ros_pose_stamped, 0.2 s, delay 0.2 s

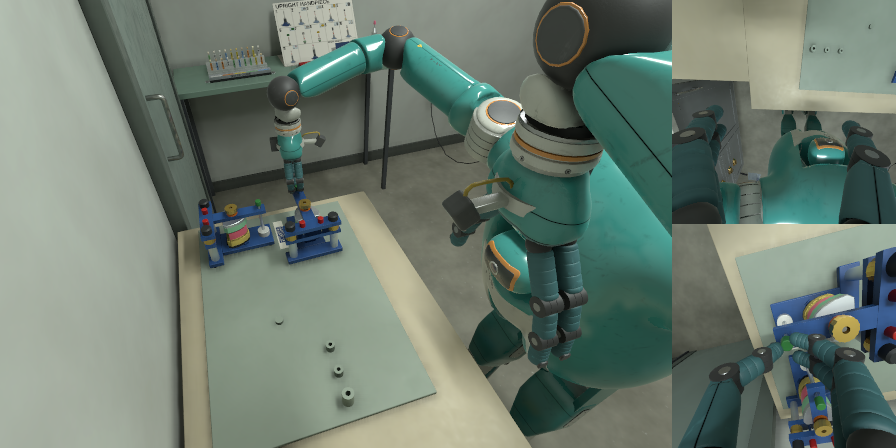R 436 -466 137, -1 3 -100, 16 99 2, 7, tips 0 -9 144, 12 14 145, -12 17 146. L 343 146 406, 0 0 -100, 0 -100 0, 126, tips 0 75 145, 12 -74 147, -12 -74 147. Base. Camera 565 336 707, -21 -72 -66, -95 30 -2
right_pose: {position: {x: 0.4358, y: -0.4665, z: 0.1373}, orientation: {x: -0.080, y: -0.997, z: -0.012, w: 0.005}}
right_gripper: {position: 0.0074}
right_thumb: {thumb_x: 0.0000, thumb_y: -0.0090, thumb_z: 0.1444}
right_index: {index_x: 0.0115, index_y: 0.0140, index_z: 0.1451}
right_middle: {middle_x: -0.0115, middle_y: 0.0169, middle_z: 0.1463}
left_pose: {position: {x: 0.3426, y: 0.1458, z: 0.4057}, orientation: {x: 1.000, y: 0.001, z: 0.001, w: 0.001}}
left_gripper: {position: 0.1261}
left_thumb: {thumb_x: 0.0000, thumb_y: 0.0751, thumb_z: 0.1454}
left_index: {index_x: 0.0115, index_y: -0.0740, index_z: 0.1466}
left_middle: {middle_x: -0.0115, middle_y: -0.0740, middle_z: 0.1466}
base: {forward: 0.0000, left: 0.0000, turn_left: 0.000}

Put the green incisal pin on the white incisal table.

right_pose: {position: {x: 0.4358, y: -0.4665, z: 0.1377}, orientation: {x: -0.080, y: -0.997, z: -0.012, w: 0.005}}
right_gripper: {position: 0.0144}
right_thumb: {thumb_x: 0.0000, thumb_y: -0.0133, thumb_z: 0.1448}
right_index: {index_x: 0.0115, index_y: 0.0182, index_z: 0.1453}
right_middle: {middle_x: -0.0115, middle_y: 0.0210, middle_z: 0.1463}
left_pose: {position: {x: 0.3423, y: 0.1458, z: 0.4059}, orientation: {x: 1.000, y: 0.001, z: 0.001, w: 0.001}}
